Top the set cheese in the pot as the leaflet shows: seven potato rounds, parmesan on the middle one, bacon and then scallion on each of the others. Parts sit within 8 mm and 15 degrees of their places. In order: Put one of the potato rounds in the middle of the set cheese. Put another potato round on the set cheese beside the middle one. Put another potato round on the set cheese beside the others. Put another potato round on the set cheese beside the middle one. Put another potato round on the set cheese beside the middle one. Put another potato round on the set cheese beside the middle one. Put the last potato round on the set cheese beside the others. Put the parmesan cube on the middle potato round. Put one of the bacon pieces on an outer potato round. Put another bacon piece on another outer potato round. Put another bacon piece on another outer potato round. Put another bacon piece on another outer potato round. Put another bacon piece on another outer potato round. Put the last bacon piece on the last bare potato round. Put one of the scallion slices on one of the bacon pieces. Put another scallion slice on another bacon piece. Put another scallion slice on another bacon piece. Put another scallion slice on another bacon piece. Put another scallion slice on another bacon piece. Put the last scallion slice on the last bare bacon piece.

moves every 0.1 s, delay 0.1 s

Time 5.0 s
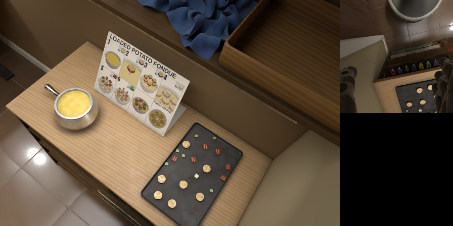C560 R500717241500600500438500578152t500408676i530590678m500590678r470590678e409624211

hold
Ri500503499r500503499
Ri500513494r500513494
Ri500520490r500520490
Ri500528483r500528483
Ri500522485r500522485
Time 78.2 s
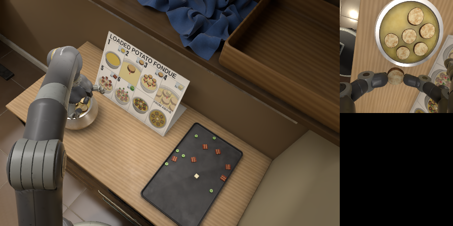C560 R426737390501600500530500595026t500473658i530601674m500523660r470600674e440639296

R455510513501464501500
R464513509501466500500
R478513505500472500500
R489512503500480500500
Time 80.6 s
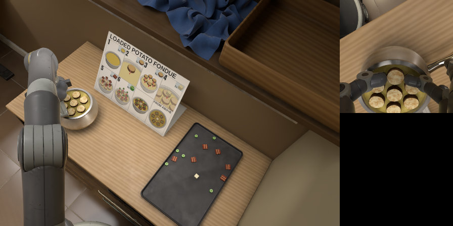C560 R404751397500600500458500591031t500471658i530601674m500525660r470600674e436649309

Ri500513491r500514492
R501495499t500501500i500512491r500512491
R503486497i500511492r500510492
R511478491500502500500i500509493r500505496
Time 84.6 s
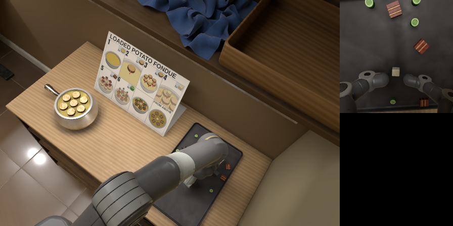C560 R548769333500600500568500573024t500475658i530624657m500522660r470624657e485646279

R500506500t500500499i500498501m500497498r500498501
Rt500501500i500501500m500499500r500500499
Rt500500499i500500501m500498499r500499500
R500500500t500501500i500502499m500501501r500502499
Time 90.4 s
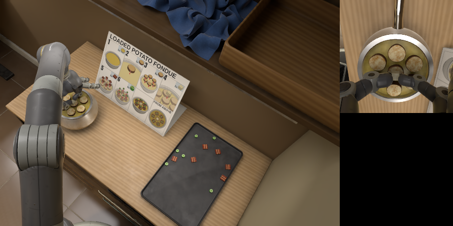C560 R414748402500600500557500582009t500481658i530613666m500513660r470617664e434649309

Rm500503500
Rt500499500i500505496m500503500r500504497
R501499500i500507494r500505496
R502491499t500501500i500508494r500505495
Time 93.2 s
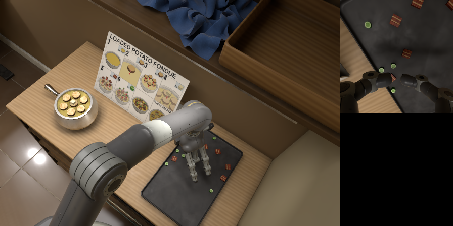C560 R535759354502600494545494411014t500480658i530624657m500517660r470624658e471649297

R513514494500515499500
R505507498500508499500
hold
hold
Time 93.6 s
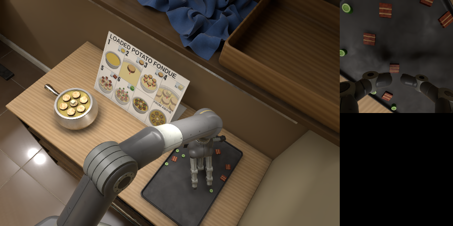C560 R545766350501600493518493402014t500480658i530625657m500517660r470624657e475654300

hold
hold
R500506500t500496500m500504500
R500513500t500495500m500505500
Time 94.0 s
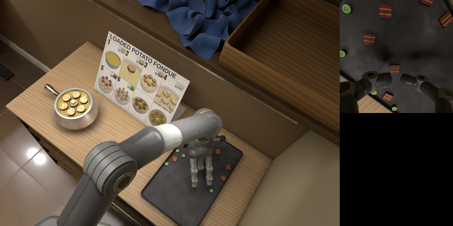C560 R545766351501600493517493402014t500480658i530625657m500517660r470624657e475654300

R500515500
R500513500
R500510500
R500506500m500501500
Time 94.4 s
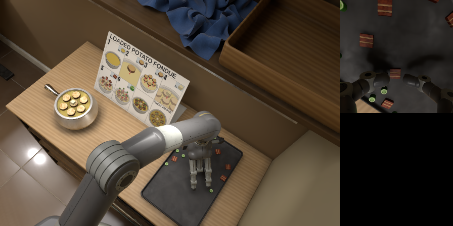C560 R545771351501600493517493402023t500476658i530625657m500522660r470624657e476656301

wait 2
R500500500
hold
Rt500504500m500495500
Rt500505500
Rt500505500m500495500
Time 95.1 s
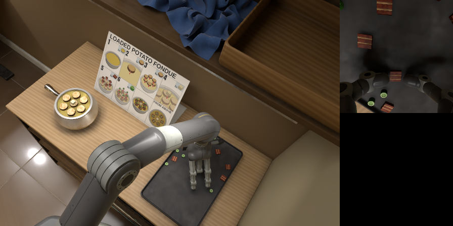C560 R545774351501600493517493402023t500476658i530625657m500522660r470624657e477657301

Rt500504500m500495500
Rt500503500m500495500
Rt500499500m500498499
Rt500499499i500497503m500498498r500497503
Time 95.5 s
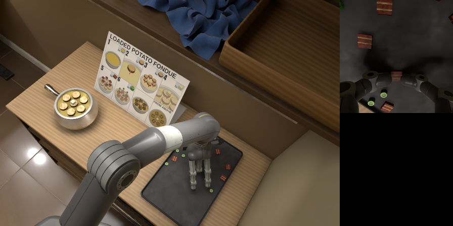C560 R545773351501600493517493402014t500480658i530624657m500517661r470624657e477657301

R500499500i500494505r500495505
R499496500t500502499i500493505m500497499r500493506
R497488501i500496503r500496503
R493481502i500497502r500499501
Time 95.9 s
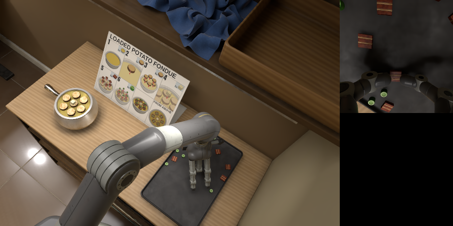C560 R545773351501600493517493402015t500479658i530619662m500516660r470620661e476657301

R484473506499498500500i500498502r500498501
R474468510499495500500r500497502
R462467515499493500500r500499501
R454469518499492500500r500499501
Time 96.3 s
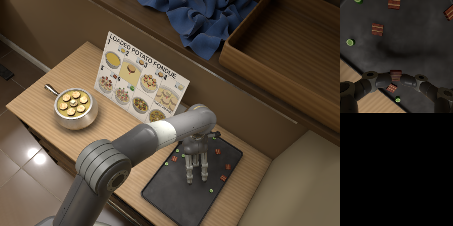C560 R538762353501600493521493402014t500479658i530616664m500517661r470616664e470650299

R450474520498492500500
R448478521498492500500r500501499
R447481521498492500500r500500499
R446483521499491500500
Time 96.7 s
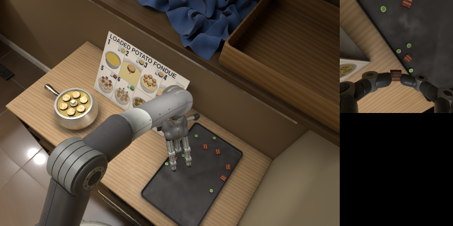C560 R517750362503600492532491406014t500479658i530616664m500517661r470616664e458643297

R445486521499491500500
R445487521498492500500
R445488522498492500500
R445490522499492500500
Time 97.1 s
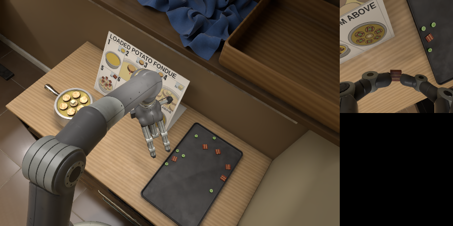C560 R492743372505599490544489411014t500479658i530616664m500516660r470616664e447640296

R445491522499492500500
R444492522499491500500
R444494522499491500500
R444495521499492499500
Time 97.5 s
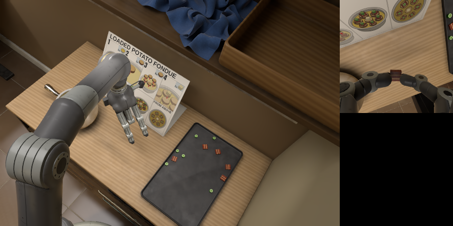C560 R468739382507599490556487418014t500479658i530616664m500516660r470616664e438640298

R444497521499492499500
R444497522500491500500
R444499522500491500500
R445500522499492500500
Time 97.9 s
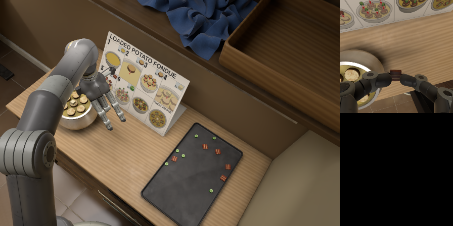C560 R443737392510599489566486426014t500479658i530616664m500516660r470616664e429644304

R444503522499492499500
R445505521500492499500
R451507518500492500500
R461510515500492500500
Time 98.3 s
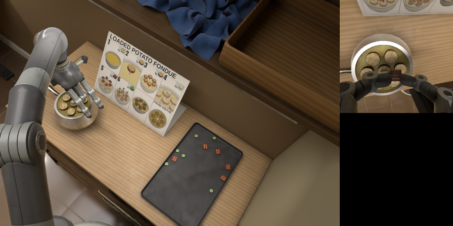C560 R418738402513599489574483435013t500480658i530616664m500516660r470616663e419654313

R474512511500493500500
R485510506500495500500
R495506502
hold
